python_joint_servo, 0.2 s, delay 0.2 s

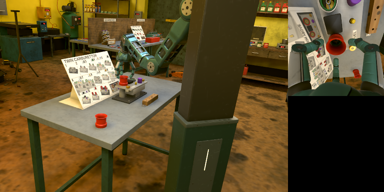R joints -24 28 93 -13 -83 -163, 546 182 158, 0 0 -100, -100 -7 0, 74, tips 0 -45 153, 40 23 152, -39 23 152. Torso joints 816. Base. Camera -820 511 545, 89 -31 -35, -30 -95 7
arm.servo_j([-0.423, 0.484, 1.622, -0.229, -1.441, -2.841])
arm.gripper.move(0.074)
arm.move_thumb(0.000, -0.045, 0.153)
arm.move_index(0.040, 0.023, 0.152)
arm.move_middle(-0.039, 0.023, 0.152)
torso.move(0.816)
base.move(0.000, 0.000, 0.000)

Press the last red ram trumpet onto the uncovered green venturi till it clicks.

arm.servo_j([-0.573, 0.407, 1.824, -0.339, -1.606, -2.724])
arm.gripper.move(0.075)
arm.move_thumb(0.000, -0.046, 0.153)
arm.move_middle(-0.040, 0.023, 0.153)
